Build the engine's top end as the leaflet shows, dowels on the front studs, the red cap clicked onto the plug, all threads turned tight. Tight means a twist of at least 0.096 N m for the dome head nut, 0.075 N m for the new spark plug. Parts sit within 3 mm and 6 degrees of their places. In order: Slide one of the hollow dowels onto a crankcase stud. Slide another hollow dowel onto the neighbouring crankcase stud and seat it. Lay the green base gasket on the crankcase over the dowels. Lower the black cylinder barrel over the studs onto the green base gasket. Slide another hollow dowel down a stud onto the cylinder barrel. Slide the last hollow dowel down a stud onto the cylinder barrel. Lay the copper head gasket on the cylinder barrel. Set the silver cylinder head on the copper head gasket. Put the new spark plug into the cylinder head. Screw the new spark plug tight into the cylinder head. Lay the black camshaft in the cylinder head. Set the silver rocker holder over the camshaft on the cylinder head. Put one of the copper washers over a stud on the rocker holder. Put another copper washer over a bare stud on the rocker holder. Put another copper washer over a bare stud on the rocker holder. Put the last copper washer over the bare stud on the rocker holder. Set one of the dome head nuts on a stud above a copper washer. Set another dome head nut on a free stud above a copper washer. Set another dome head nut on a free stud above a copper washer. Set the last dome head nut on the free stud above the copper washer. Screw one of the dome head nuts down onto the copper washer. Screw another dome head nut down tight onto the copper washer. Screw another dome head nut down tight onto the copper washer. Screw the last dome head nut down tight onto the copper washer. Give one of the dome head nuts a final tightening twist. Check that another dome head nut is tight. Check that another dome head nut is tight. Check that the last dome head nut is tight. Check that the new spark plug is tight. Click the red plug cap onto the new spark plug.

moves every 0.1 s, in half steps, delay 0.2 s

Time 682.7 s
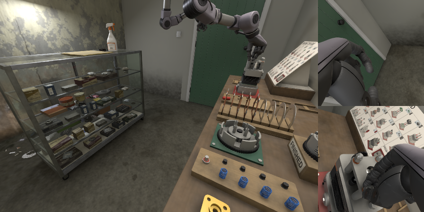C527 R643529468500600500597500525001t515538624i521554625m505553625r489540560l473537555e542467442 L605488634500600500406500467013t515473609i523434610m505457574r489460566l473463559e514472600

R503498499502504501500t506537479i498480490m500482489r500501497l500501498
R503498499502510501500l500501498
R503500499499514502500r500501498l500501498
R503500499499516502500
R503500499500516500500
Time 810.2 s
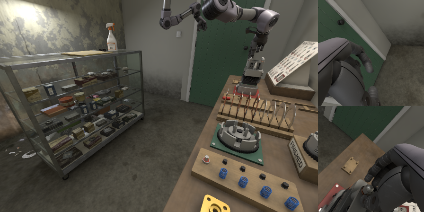C527 R651529481501600499532500595024t515527624i522566626m505566625r489540566l473537559e569467441 L605488634500600500406500467013t515473609i523434610m505457574r489460566l473463559e514472600

hold
hold
Rt500501500i500497499m500499500
Rt500504500i499493499m500496500
Rm500496500
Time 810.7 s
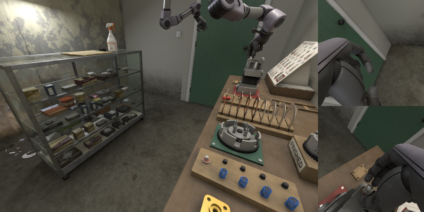C527 R651528481500600500519500598024t515527624i522566626m505566625r489540566l473537559e571467441 L605488634500600500406500467013t515473609i523434610m505457574r489460566l473463559e514472599

Rt500504500i500496500m500496500
Rt500503500i500496500m500496500
Rt500503500m500496500
Rt500503500i500498500m500495500
Rt500502500i500501500m500495500
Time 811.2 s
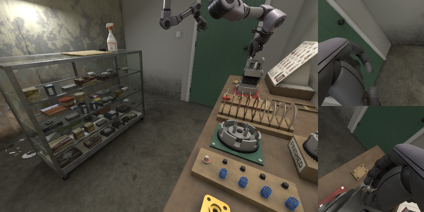C527 R651528481500600500519500598014t515532624i522559625m505561625r489540566l473537559e571467441 L605488634500600500406500467013t515473609i523434610m505457574r489460566l473463559e514472600

Rt500499500m500495500
Rt500501500i500499500m500500499
Rt501509498i500495499m500497498r500500499l500500499
Rt502516495i499491497m500494496r500500497l500500497
Rt502513496i499493498m500494498
R500500500500510500500t502514495i499492497m500494497r500500497
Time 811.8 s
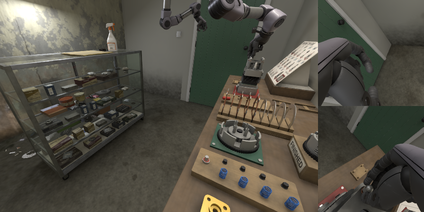C527 R651528481500600500519500598008t515534624i521558625m505556625r489540566l473537559e571467441 L605488634500600500406500467013t515473609i523434610m505457574r489460566l473463559e514472600

R500500500500522500500r500500497l500500498
R500500500500544500500t502513496l500500498
R500500500500566500500t502514495i499491497r500500497l500500498
R499500502500582500500m500495498r500501497l500501498
R499500502500592500500t502516494i499490496m500494497l500501498
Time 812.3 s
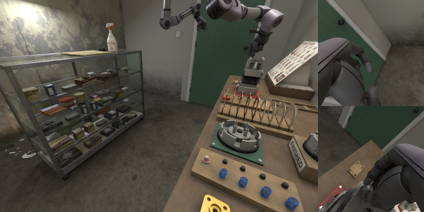C527 R651529481500600500542500591006t515535624i521558625m505555624r489540561l473537555e564468441 L605488634500600500406500467013t515473609i523434610m505457574r489460566l473463559e514472600

R499500502498594499500t503518493i499489496m500493497r500501498l500501498
R501500503498596499500t503519493r500501498
R501500503498598499500l500501499
R501500503498598499500r500501499l500501499
R501500503498596499500
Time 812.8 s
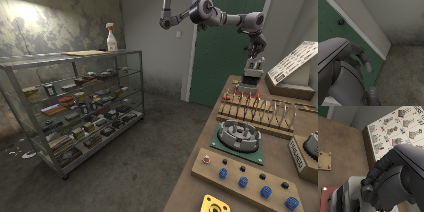C527 R651529481499600501596501527006t514535624i521558625m505555624r488542557l473539552e549473461 L605488634500600500406500467013t515473609i523434610m505457574r489460566l473463559e514472599

R503500503498596499500
R504500502497586501500
R504498502497576501500
R504498502498546499500
R502498501498516499500
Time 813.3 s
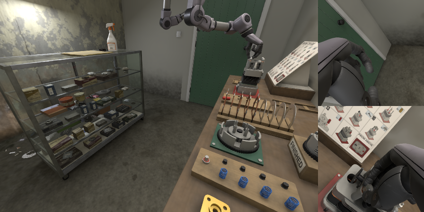C527 R651529481500600501584501445006t514535624i521558625m505555624r488542556l472539551e551474481 L605488634500600500406500467013t515473609i523434610m505457574r489460566l473463559e514472599

hold
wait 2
R502500501t503515495i499492497m500495498l500501500
Rt501505499i500497499m500498499
R502500501502496501500t500499500i500501500m500501500l500499500
R502500501502494501500l500499500
